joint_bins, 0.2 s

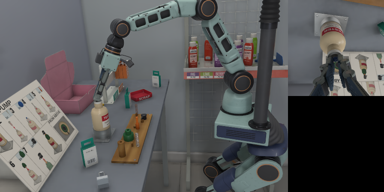R joints -28 22 15 80 -8 53 6, 521 399 185, 33 27 -90, -63 78 0, 10. Torso joints 219. Base. Camera -109 1242 574, 42 -83 -37, -90 -42 -7

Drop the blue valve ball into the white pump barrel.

128 128 128 128 128 128 128 47 128 128 128 128
